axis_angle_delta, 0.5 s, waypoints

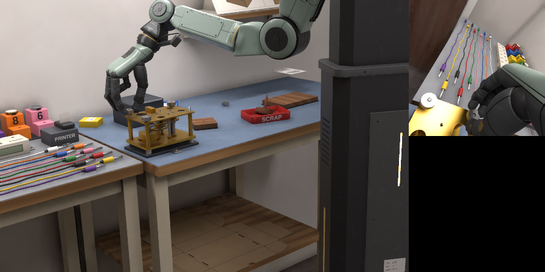R 351 501 115, 0 0 -100, -25 97 0, 14, tips 19 40 148, 31 74 150, 8 72 150, -13 51 67. Base. Camera -1268 537 510, 95 -14 -29, -15 -99 -4

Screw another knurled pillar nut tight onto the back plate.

position: -0.3 0.9 0.1; rotation: 0.05 -0.28 -0.96 0.7; gripper: 2.2; thumb: 0.1 -0.6 0.0; index: 0.0 0.5 0.0; middle: 0.0 0.5 0.0; ring: 0.0 -0.1 0.1
base: 0.0 0.0 0.0
